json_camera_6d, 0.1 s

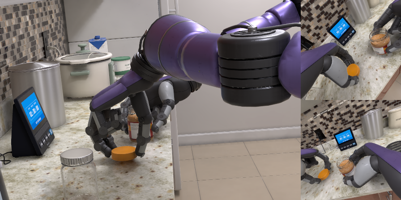R -28 79 1595, -26 72 -64, -93 -1 36, 69, tips 26 35 218, 41 129 220, 11 130 219, -18 74 99, -39 74 89. L -74 134 1408, 8 97 23, 93 1 -37, 64, tips 27 -35 218, 41 -124 219, 11 -126 219, -18 -75 98, -39 -73 89. Camera 476, -8 -97 -22
{"right": {"position": [-0.028, 0.079, 1.595], "rotation": [-0.257, -0.690, -0.677, -0.931, -0.009, 0.364], "gripper": 0.069, "thumb": [0.026, 0.035, 0.218], "index": [0.041, 0.129, 0.220], "middle": [0.011, 0.130, 0.219], "ring": [-0.018, 0.074, 0.099], "little": [-0.039, 0.074, 0.089]}, "left": {"position": [-0.074, 0.134, 1.408], "rotation": [0.359, -0.239, 0.902, 0.930, 0.012, -0.367], "gripper": 0.064, "thumb": [0.027, -0.035, 0.218], "index": [0.041, -0.124, 0.219], "middle": [0.011, -0.126, 0.219], "ring": [-0.018, -0.075, 0.098], "little": [-0.039, -0.073, 0.089]}}

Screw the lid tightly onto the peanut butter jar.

{"right": {"position": [-0.027, 0.079, 1.595], "rotation": [-0.257, -0.691, -0.676, -0.931, -0.010, 0.364], "gripper": 0.054, "thumb": [0.028, 0.062, 0.213], "index": [0.040, 0.116, 0.217], "middle": [0.011, 0.116, 0.216], "ring": [-0.018, 0.075, 0.098], "little": [-0.038, 0.074, 0.089]}, "left": {"position": [-0.072, 0.096, 1.390], "rotation": [0.218, -0.233, 0.948, 0.971, -0.050, -0.235], "gripper": 0.049, "thumb": [0.029, -0.062, 0.213], "index": [0.040, -0.111, 0.216], "middle": [0.011, -0.113, 0.215], "ring": [-0.018, -0.075, 0.097], "little": [-0.037, -0.072, 0.090]}}
